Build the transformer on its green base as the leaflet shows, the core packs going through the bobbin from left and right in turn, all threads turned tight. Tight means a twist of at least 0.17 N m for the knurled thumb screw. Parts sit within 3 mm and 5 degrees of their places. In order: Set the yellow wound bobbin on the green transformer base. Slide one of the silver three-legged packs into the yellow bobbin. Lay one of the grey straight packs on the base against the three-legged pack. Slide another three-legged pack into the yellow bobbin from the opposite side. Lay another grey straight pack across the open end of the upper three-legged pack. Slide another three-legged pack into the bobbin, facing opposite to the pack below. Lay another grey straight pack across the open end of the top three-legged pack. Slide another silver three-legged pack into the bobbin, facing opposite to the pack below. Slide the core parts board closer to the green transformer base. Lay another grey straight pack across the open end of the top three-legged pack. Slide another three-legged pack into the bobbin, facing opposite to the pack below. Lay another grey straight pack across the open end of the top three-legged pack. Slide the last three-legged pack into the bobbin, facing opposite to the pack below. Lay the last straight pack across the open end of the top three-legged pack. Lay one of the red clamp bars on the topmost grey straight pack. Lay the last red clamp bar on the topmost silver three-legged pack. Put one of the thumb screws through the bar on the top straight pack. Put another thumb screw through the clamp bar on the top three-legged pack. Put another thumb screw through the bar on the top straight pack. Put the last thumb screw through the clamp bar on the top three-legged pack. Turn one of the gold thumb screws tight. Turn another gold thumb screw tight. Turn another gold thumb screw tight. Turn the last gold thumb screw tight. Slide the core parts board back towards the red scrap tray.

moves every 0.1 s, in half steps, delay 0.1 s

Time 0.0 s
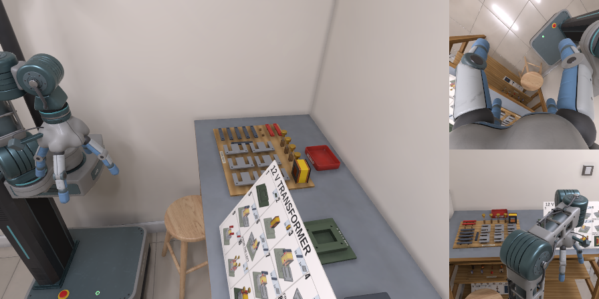C537 R409623393500600500493500600161t500407658i593500658m500593658r407500658e348567423

hold
E493502
E475508
E449517
E419526
E392535
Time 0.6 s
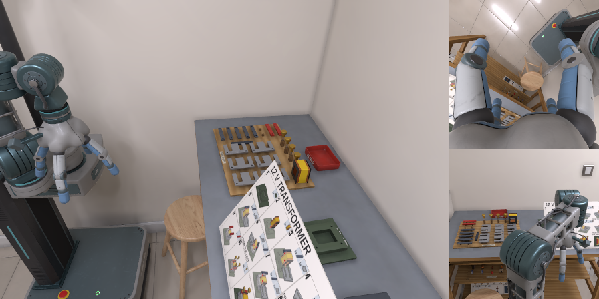C537 R409623393500600500493500600161t500407658i593500658m500593658r407500658e348567423

E368543
E350549
E339552
E334554
E338553
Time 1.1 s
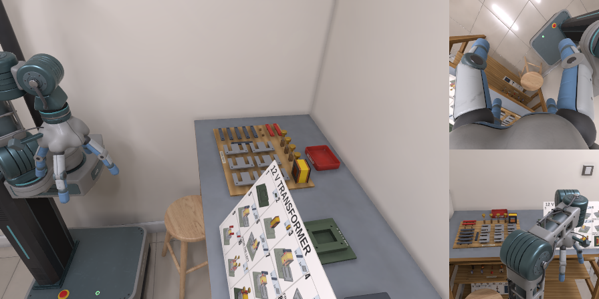C537 R409623393500600500493500600161t500407658i593500658m500593658r407500658e348567423

E348549
E365544
E388536
E416527
E447517
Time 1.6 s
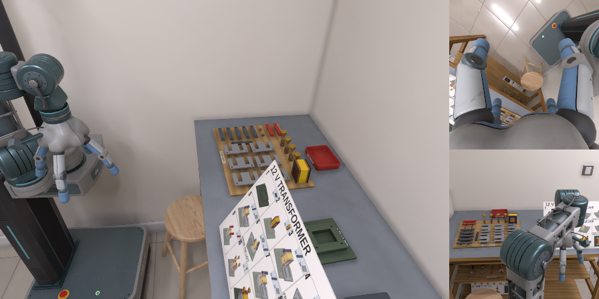C537 R409623393500600500493500600161t500407658i593500658m500593658r407500658e348567423

hold
hold
hold
hold
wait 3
E507499
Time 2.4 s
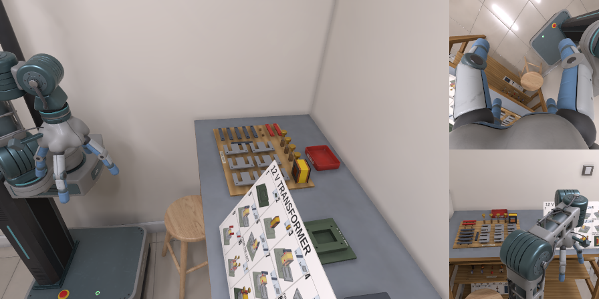C537 R409623393500600500493500600161t500407658i593500658m500593658r407500658e348567423

E523497
E546493
E571489
E596486
E619482
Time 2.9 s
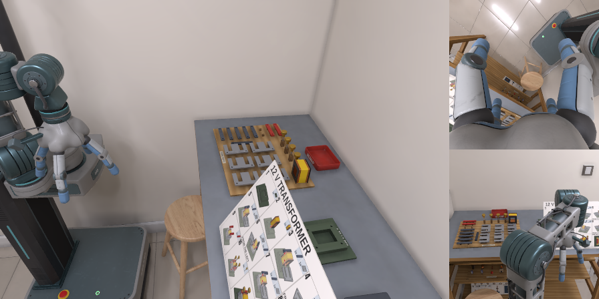C537 R409623393500600500493500600161t500407658i593500658m500593658r407500658e348567423

E639479
E655477
E666475
E673474
E676474
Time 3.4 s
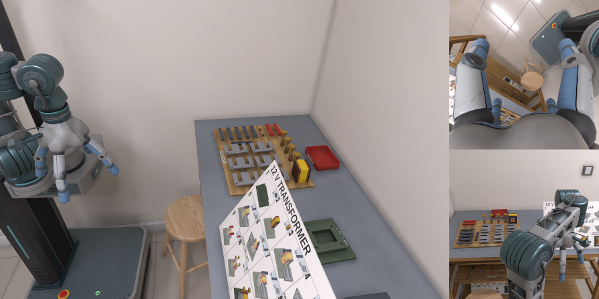C537 R409623393500600500493500600161t500407658i593500658m500593658r407500658e348567423

E674474
E667475
E656477
E640480
E620482
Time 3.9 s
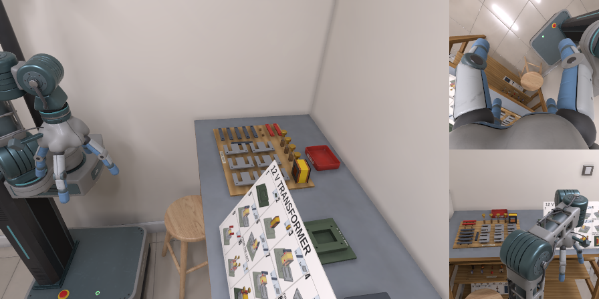C537 R409623393500600500493500600161t500407658i593500658m500593658r407500658e348567423

E597486
E572489
E544493
hold
hold
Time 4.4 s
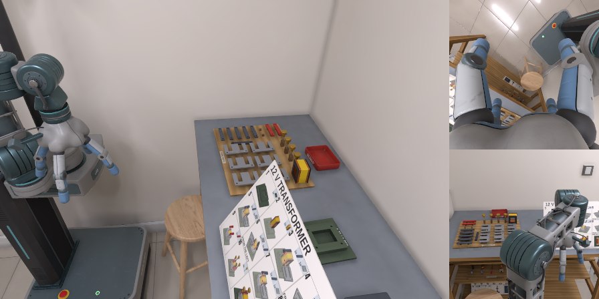C537 R409623393500600500493500600161t500407658i593500658m500593658r407500658e348567423

hold
hold
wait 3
R500494500e500494500
R500480500e500480500
R500470500e500470500
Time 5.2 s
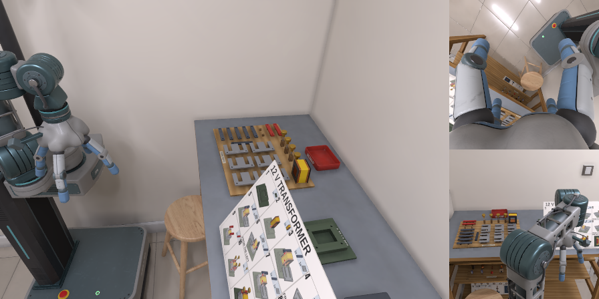C537 R409622393500600500493500600161t500407658i593500658m500593658r407500658e348567423

R500470500e500470500
R500484500
hold
hold
B497500502
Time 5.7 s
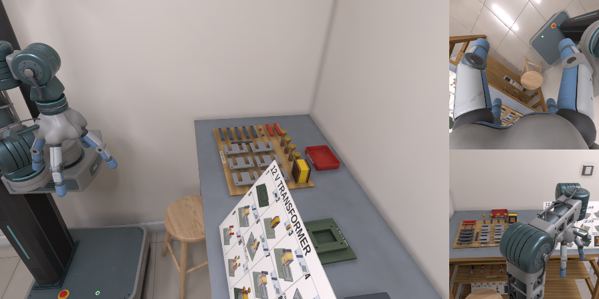C537 R409618393500600500493500600161t500407658i593500658m500593658r407500658e348561423

B489500507
B476500515
B463499524
R496498501 B452499532
B445498535
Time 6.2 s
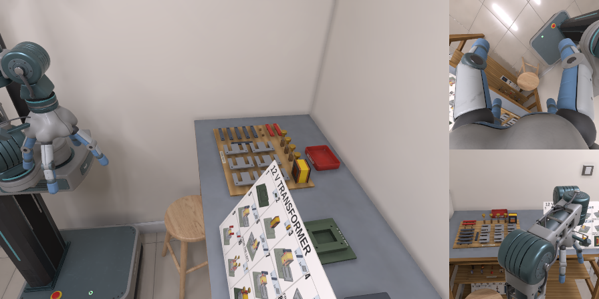C537 R398618396500600500486500599161t500407658i593500658m500593658r407500658e336561422

B440498537
B439498538
R500500500 B441498536
B446498534
B454499528
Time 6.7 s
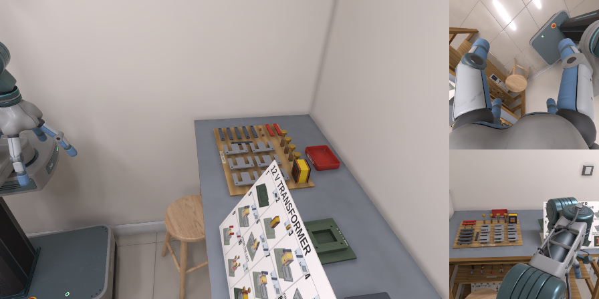C537 R377618401500600500474500596161t500407658i593500658m500593658r407500658e314561418

B465499521
B478499513
B491500505
B499500491
R503500499 B501500476
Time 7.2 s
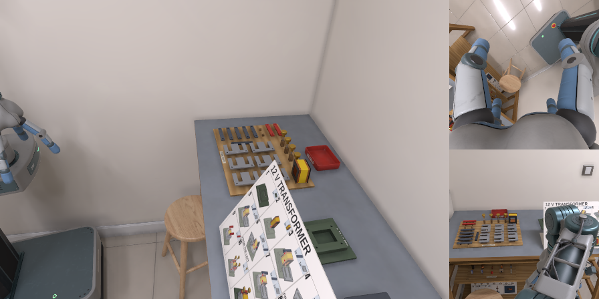C537 R367618401500600500468500595161t500407658i593500658m500593658r407500658e301561415

B500500459
R496500498 B500500447
R498500499 B500500438
B500500433
R498500499 B500500431
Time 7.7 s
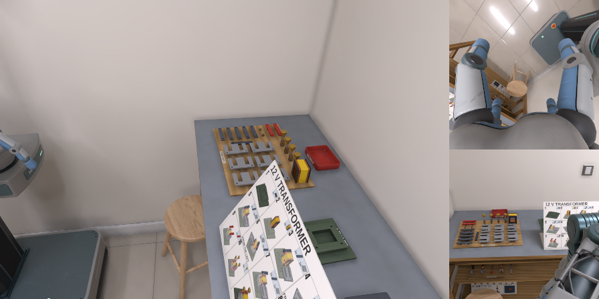C537 R355618385500600500489500599161t500407658i593500658m500593658r407500658e293561412

B500500433
B500500441
R502500500 B500500452
B500500466
B500500482
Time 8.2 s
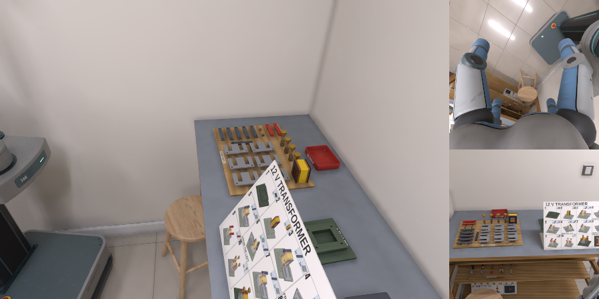C537 R340618372500600500508500600161t500407658i593500658m500593658r407500658e286561410

B502500493
R502498502 B508500493
B517500484
B526499473
R502502498 B535499463
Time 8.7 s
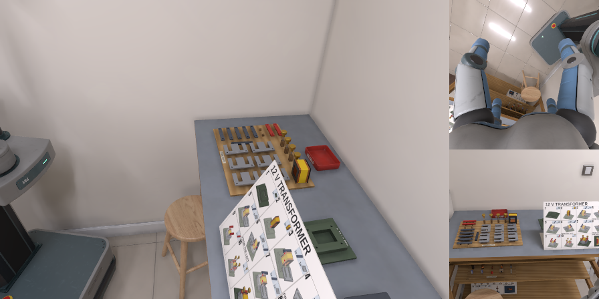C537 R341617368500600500514500599161t500407658i593500658m500593658r407500658e287561410

B542498456
B549498450
R500500500 B555497443
B560496438
B564496434
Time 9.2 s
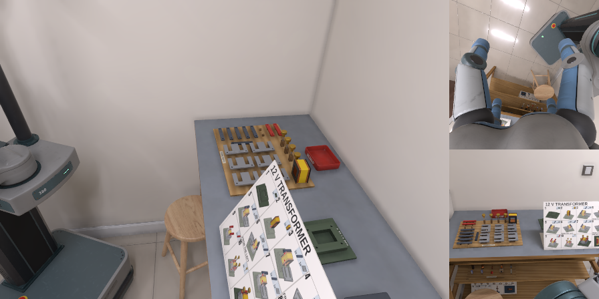C537 R350618353500600500532500595161t500407658i593500658m500593658r407500658e304561405

B567496434
B568496431
B568495429
B568495430
B566496433
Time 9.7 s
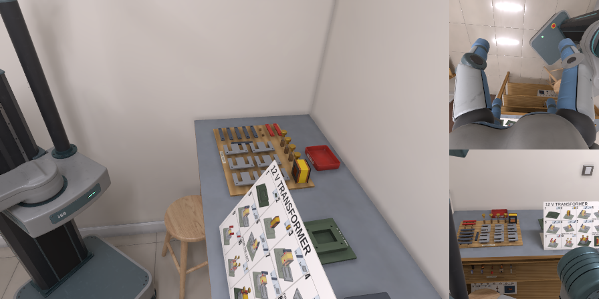C537 R358618330500600500557500582161t500407658i593500658m500593658r407500658e327561392

B563496438
B558496441
B553497446
B546497454
B539498460
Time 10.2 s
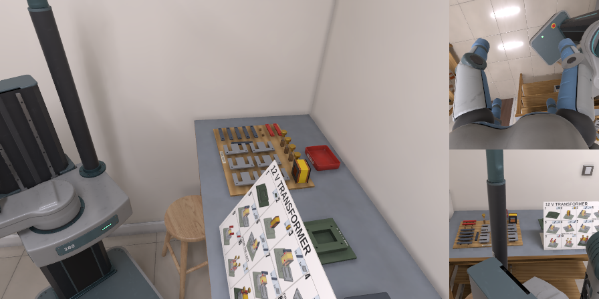C537 R360618308500600500574500567161t500407658i593500658m500593658r407500658e344561376

B532498468
B523499478
B514499487
R500498503
hold
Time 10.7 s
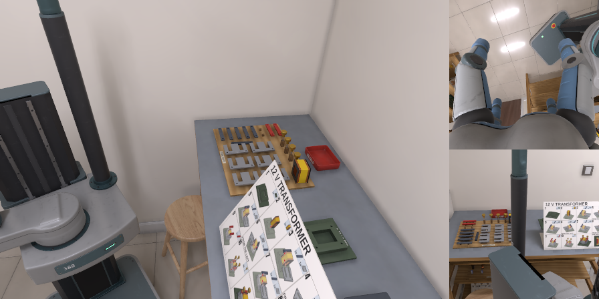C537 R360618299500600500580500560161t500407658i593500658m500593658r407500658e351561366

hold
hold
hold
hold
R500500500
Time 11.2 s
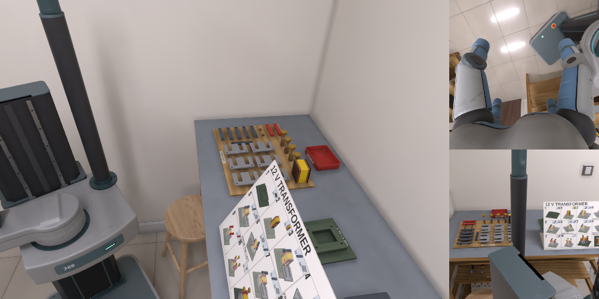C537 R359618300500600500580500560161t500407658i593500658m500593658r407500658e351561366

hold
hold
B501500502
B504500509
B509500520
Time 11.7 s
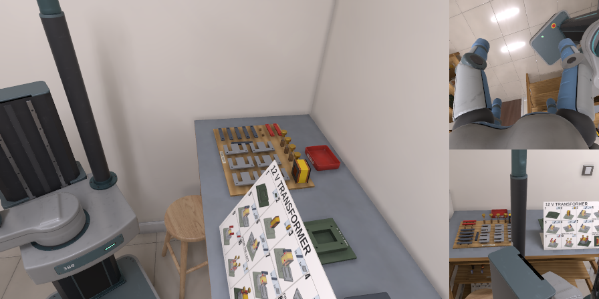C537 R360618299500600500580500560161t500407658i593500658m500593658r407500658e351561366

B514500532
B519501543
R503500500 B523501553
B526502560
B529502568
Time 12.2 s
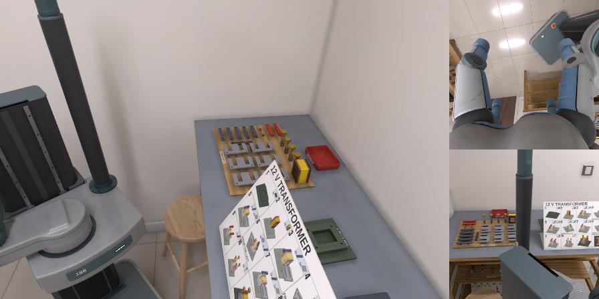C537 R379618290500600500571500570161t500407658i593500658m500593658r407500658e360561357

R502500499 B533503574
B535503578
B537504581
R501498502 B538504583
B539504583
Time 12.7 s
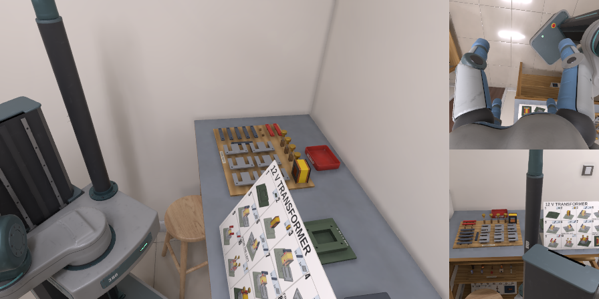C537 R420618281500600500549500587161t500407658i593500658m500593658r407500658e383561340

B539504581
B539504580
B537504576
B535504571
B532503564
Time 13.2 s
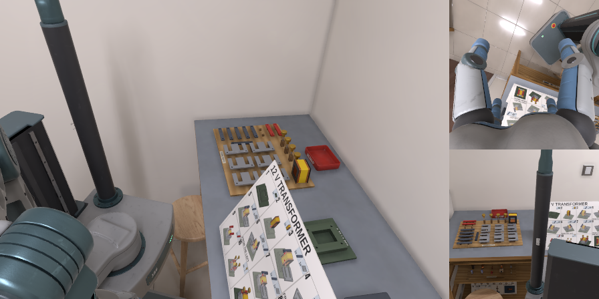C537 R468618284500600500521500598161t500407658i593500658m500593658r407500658e415561329

B530503557
R498500500 B526503551
B522502544
B518502535
B514502527
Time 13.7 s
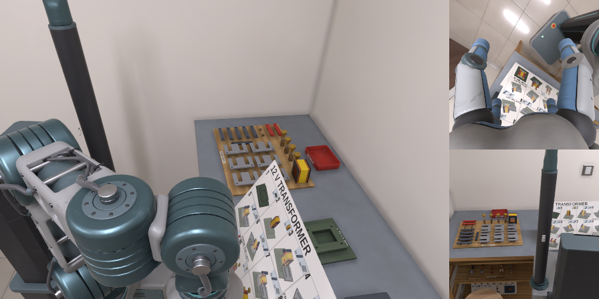C537 R499618295500600500500500600161t500407658i593500658m500593658r407500658e439561328

B509502518
R496500499 B504502509
B501502510
B500502524
R502500500 B500502540
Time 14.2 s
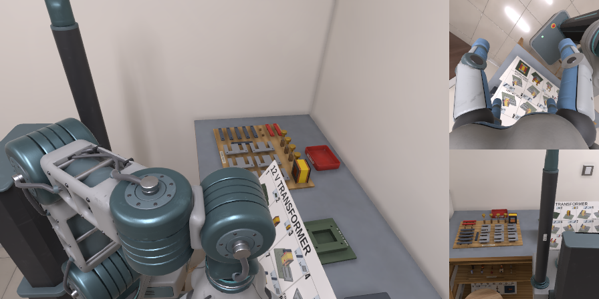C537 R506618298500600500495500600161t500407658i593500658m500593658r407500658e446561328

R504498501 B500502544
R502498501 B499502532
hold
R496500499
hold
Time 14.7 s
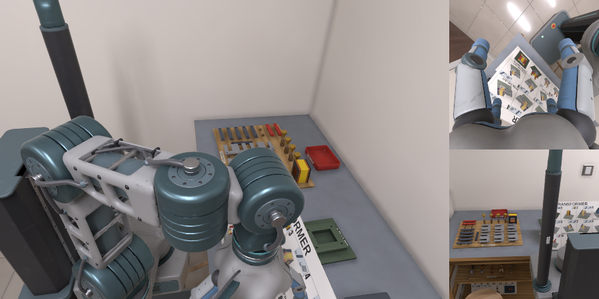C537 R513617306500600500484500599161t500407658i593500658m500593658r407500658e450561329

hold
hold
hold
hold
B500500500
hold
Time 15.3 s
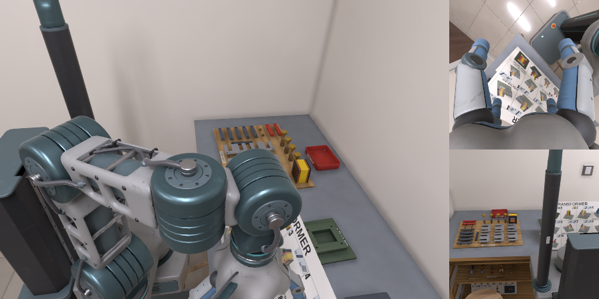C537 R513618306500600500484500599161t500407658i593500658m500593658r407500658e450561329

Re489500502
hold
R500496500t500507500i493500500m500493500r507500500e486502504
R503488497498500499500t500512500i488500500m500488500r512500500e484500498
R500476500t500511500e482500496
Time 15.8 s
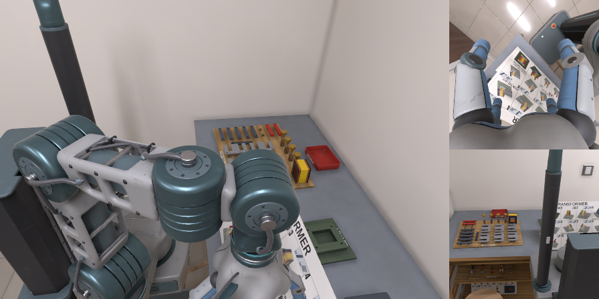C537 R513617305500600500484500599161t500410658i590500658m500590658r410500658e448561330

R497454503500500500500t500511499i489500499m500489499r511500499e493500495
R499438504t500511500i489500500m500489500r511500500
R502432501t500511500i489500500m500489500r511500500
R501436498t500512500i488500500m500488500r512500500
R499448497t500511500i489500500m500489500r511500500
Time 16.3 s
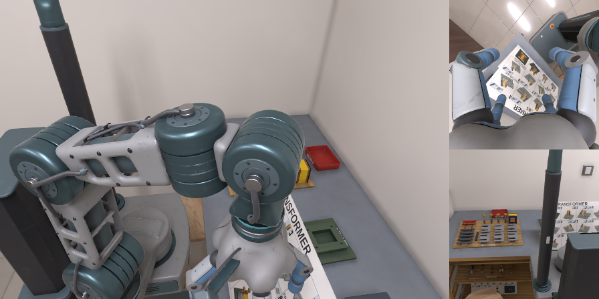C537 R513604306500600500484500599125t500429658i573500658m500573658r427500658e448561329

R501464498t500511500i489500500m500489500r511500500
R501484498t500512500i489500500m500489500r511500500
R500496500t500511500i489500500m500489500r511500500
Rt500505500i490500500m500490500r510500500
Rt500503500i495500500m500495500r505500500
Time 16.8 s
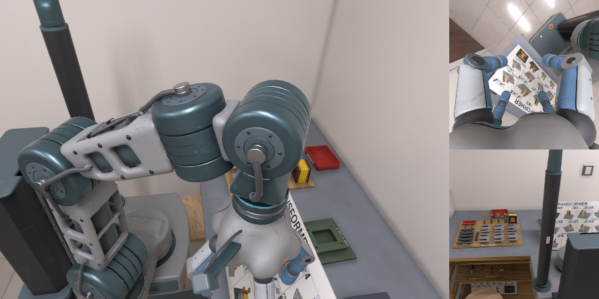C537 R513598306500600500484500599092t500446658i557500658m500557658r443500658e451561328

Rt500502500
Rt500509498i489500498m500489498r511500498
R508500503t500505499i492500499m500492499r508500499
R518502504500498500500t500499500i499500500m500500499r500500499
R531504509t500495501i505500501m500505501r495500501
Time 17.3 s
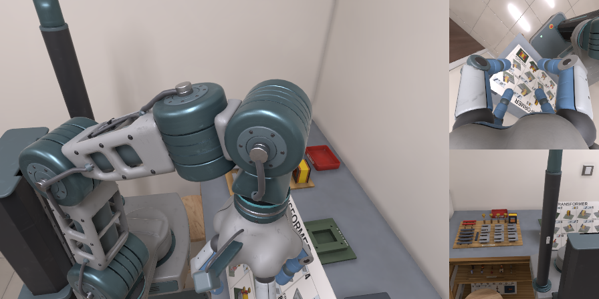C537 R514598306500600500484500599075t500453656i547500657m500547657r453500657e451561328

R542506513500498500500
R555508519500496500500i503500500
R565510525500494500500m500501500r499500500
R575510533500494500500e561502507
R585512543501492498500e570502512
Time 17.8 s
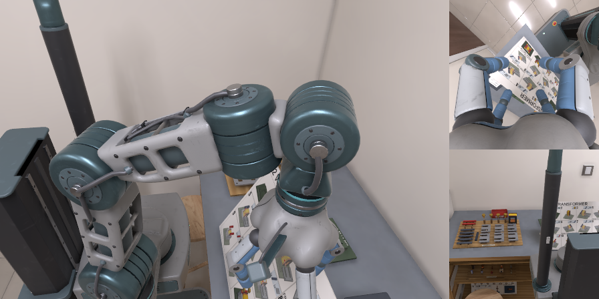C537 R527600311499600500480500598085t500448657i552500657m500552658r448500658e461562327

R593514554501492498500e577502517
R595516566500492500500e582502521
R600518578500492500500e587504529
R602522589498490499500e588506538
R600522601499490497500e590508547
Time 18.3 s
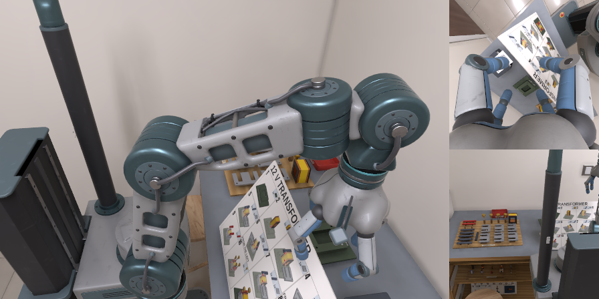C537 R552604328499600500473500596085t500448657i552500657m500552657r448500657e482562332

R594522616501490498500e588508557
R590524630501490498500e586508569
R584528640500490500500e581508578
R572528649500488500500e574510584
R562530654501488498500e565510591
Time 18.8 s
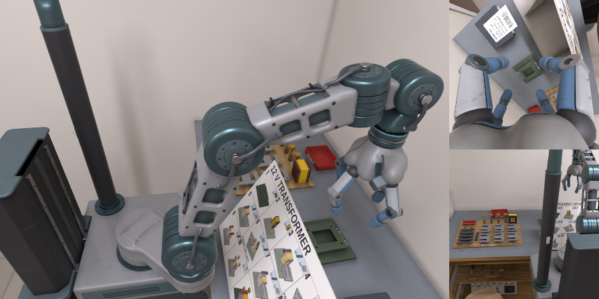C537 R576610361499600500464500593085t500448657i552500657m500552657r448500657e506565348

R547530659501488498500e554512598
R536530661499490497500e545512601
R523530661499490497500e536512602
R511530659501490498500e526512600
R501528653503490499500e518514600
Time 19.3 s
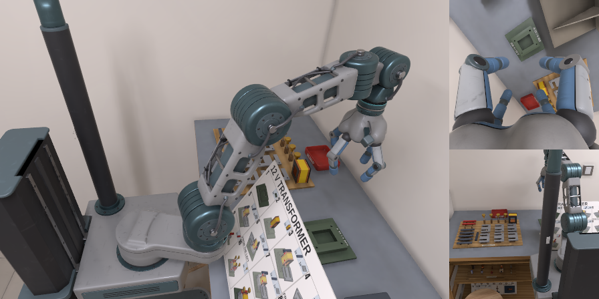C537 R587618402500600499455500590085t500448657i552500657m500552657r448500657e520568374

R491526643500490500500e509514594
R483526632500490500500e503512588
R478526622501492498500e495510581
R474524610501494498500e491510573
R472520596501494498500e490510564
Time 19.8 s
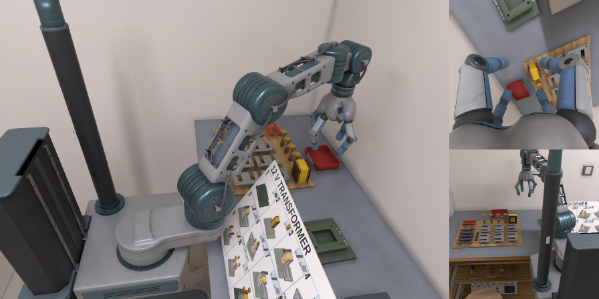C537 R583626438500600500448500586085t500448657i552500657m500552657r448500657e523572399

R474516580500494500500e489510554
R477514564500496500500e488508545
R480512550e490504535
R485508537501498498500e491504524
R491504520e493502513
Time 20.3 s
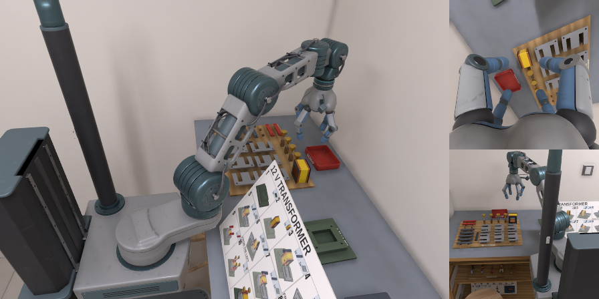C537 R577630457500600500445500584085t500448657i552500657m500552657r448500657e520574412

R497500508500498500500e498502506
hold
hold
hold
R501510498
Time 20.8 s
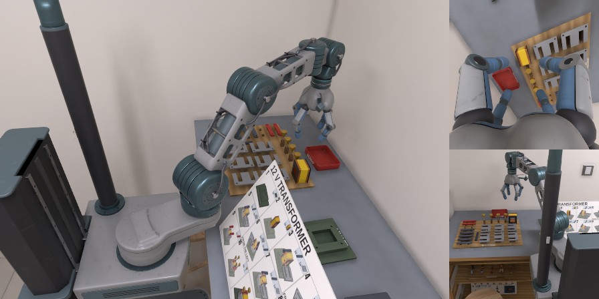C537 R576630458500600500444500583085t500448657i552500657m500552657r448500657e520575414

R501524498
R500544500
R498562499
R499574497
R501576498
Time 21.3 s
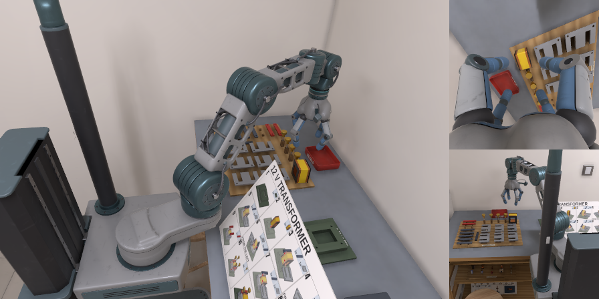C537 R576641458500600500444500583085t500448657i552500657m500552657r448500657e520574413

R501564498
R500548500
R499530497
R501518498
R500508500
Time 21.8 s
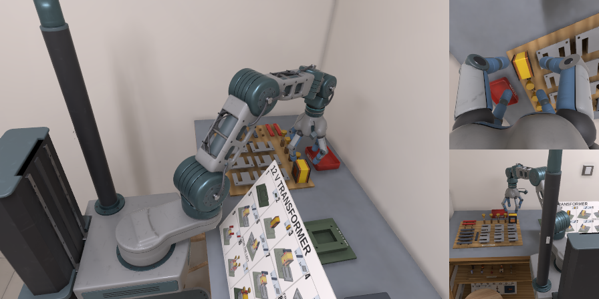C537 R576654458500600500444500583085t500448657i552500657m500552657r448500657e521575413

R500504500
hold
hold
hold
R500512500
R500526500
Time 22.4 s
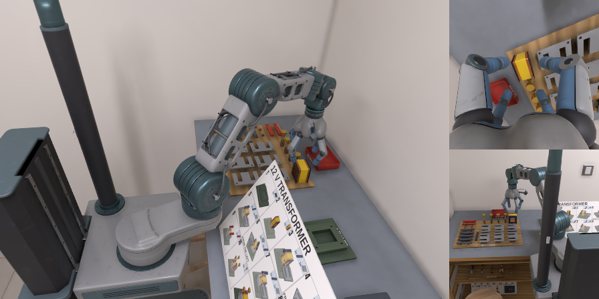C537 R576655458500600500444500583085t500448657i552500657m500552657r448500657e521575414

R501538498500496500500
R501544498
R500538500
R500528500501498498500
R500518500
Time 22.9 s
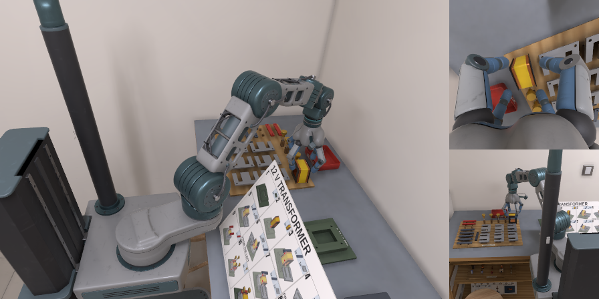C537 R576664458500600500443500582085t500448657i552500657m500552657r448500657e523577414

R498512499
hold
hold
hold
Rt500506500i494500500m500494500r506500500
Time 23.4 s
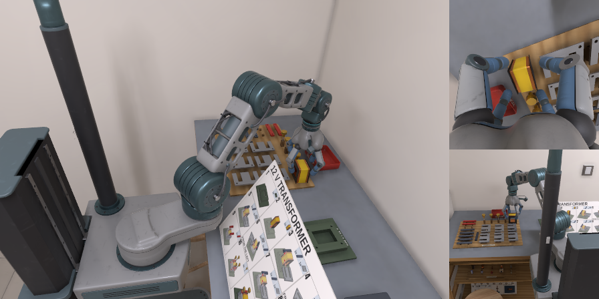C537 R576667458501600500442500582085t500448657i552500657m500552657r448500657e523577415

Rt500512500i488500500m500488500r512500500
Rt500512500i488500500m500488500r512500500
Rt500512500i488500500m500488500r512500500
Rt500499500i488500500m500501500r512500500
Ri488500500m500501499r512500500
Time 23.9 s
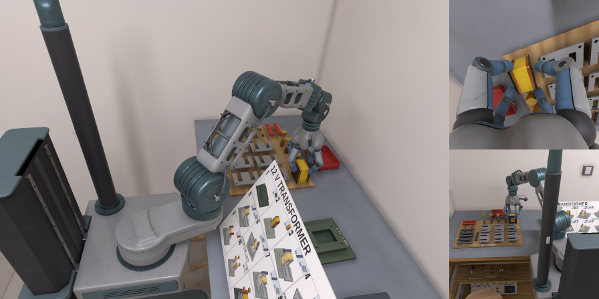C537 R576667458501600500443500582067t500458658i539500657m500544658r461500658e523577415

R500500500t500506498i496500498m500491497r504500498
Rt500512497i492500496m500483496r509500496
Rt500516496i486500493m500478494r515500493
hold
hold
